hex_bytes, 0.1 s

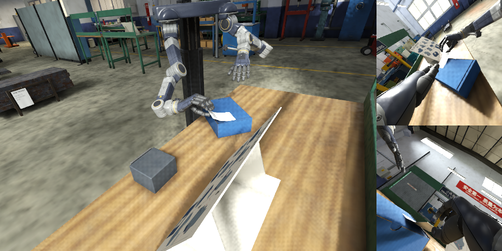R 61 396 748, 82 45 -35, 45 -89 -8, 23, tips 15 27 124, 21 65 125, 4 65 125, -12 66 121, -27 68 109. L 238 366 1007, -5 98 -18, 29 19 94, 30, tips 55 -104 74, 27 -143 97, 4 -153 102, -18 -145 98, -39 -120 89. Base. Camera 521, -4 53 85, 100 8 0

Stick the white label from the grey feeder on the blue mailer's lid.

7FD7A2821800800800C25800800800800800800800800800800800800800800800800800800800800800B0A800800800800800800800800800800800800800800800800800800
